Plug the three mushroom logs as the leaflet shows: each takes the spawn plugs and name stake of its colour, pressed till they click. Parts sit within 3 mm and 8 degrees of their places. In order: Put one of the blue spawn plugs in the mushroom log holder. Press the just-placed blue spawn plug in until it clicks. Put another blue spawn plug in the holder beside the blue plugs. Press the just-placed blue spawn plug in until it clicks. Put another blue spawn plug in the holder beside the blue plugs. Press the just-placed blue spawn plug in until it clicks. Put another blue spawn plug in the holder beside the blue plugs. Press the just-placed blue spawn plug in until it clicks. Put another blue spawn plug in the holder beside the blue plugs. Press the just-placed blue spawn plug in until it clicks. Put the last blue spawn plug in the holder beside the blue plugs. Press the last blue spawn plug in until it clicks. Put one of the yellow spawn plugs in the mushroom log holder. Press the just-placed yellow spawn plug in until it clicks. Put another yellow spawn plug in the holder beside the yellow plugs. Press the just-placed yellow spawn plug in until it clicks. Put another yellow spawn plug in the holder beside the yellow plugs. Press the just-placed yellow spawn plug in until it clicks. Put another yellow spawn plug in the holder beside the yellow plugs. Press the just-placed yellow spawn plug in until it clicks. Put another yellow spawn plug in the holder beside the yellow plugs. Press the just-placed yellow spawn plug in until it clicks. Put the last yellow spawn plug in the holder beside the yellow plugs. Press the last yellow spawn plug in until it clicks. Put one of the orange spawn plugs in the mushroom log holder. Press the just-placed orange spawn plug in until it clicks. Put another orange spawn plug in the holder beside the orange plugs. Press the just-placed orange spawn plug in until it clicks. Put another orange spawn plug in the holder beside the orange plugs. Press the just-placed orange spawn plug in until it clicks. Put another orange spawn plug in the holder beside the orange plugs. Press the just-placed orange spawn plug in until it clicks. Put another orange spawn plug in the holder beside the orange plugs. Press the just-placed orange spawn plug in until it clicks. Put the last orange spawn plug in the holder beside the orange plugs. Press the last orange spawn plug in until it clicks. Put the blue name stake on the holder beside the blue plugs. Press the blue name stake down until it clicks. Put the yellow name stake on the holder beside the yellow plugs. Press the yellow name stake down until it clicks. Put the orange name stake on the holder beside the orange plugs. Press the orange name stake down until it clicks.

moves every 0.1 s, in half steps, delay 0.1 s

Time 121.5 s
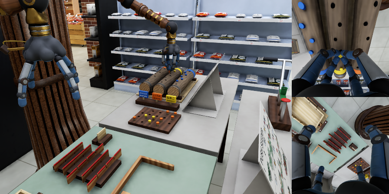C524 R417572425500600500548500588195t500390679i609500679m500609679r391500679e312509424 L540622643500600500405500469010t500515679i515500679m500485679r485500679e463509699

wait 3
L496498499
Li488500493m499512494
hold
hold
L498508500
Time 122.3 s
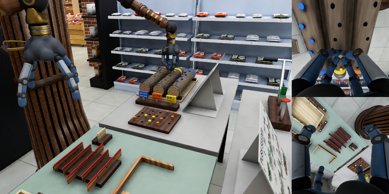C524 R417572425500600500548500587195t500390679i609500679m500609679r391500679e312509424 L540622643500600500405500469010t500515679i514500679m500485679r485500679e463509699

L498516500
L498518500
L498516500
L498514500
L498512500
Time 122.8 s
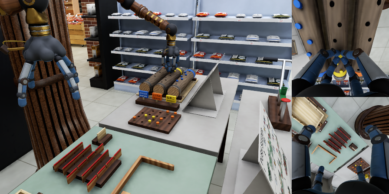C524 R417572425500600500548500588195t500390679i609500679m500609679r391500679e312509424 L540626643500600500405500469010t500515678i514500678m500485679r485500679e463511697

hold
hold
hold
Lt500496498i494500497m500506497r506500497
L498498500t500499500i499500500m500501500r501500500
L498492500t500501500i501500500m500499500r499500500
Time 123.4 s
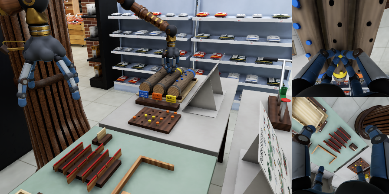C524 R416572425500600500548500587195t500390679i609500679m500609679r391500679e312509424 L540627643500600500405500469011t500515679i515500679m500485679r484500679e463511697

L498488500t500502500i502500500m500498500r498500500
L498482500t500502499i502500499m500498499r498500499
L496478501t500498499i497500499m500505498r505500498
L496482501t500493497i490500496m500511495r511500495e507488505
L498488500t500489495i484500492m500517491r516500492
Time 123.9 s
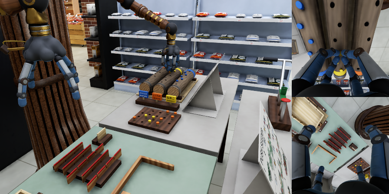C524 R416572425500600500548500587195t500390679i609500679m500609679r391500679e312509424 L540623643500600500405500469008t500515678i514500678m500487678r487500678e463509699

Lt500498501i499500501m500502501r501500501
Lt500499502i499500502m500501502r501499502
L498500500t500498502m500502502
L498502500t500495500i495500500m500505500r505500500
L498502500t500494499i494500499m500506499r506500499
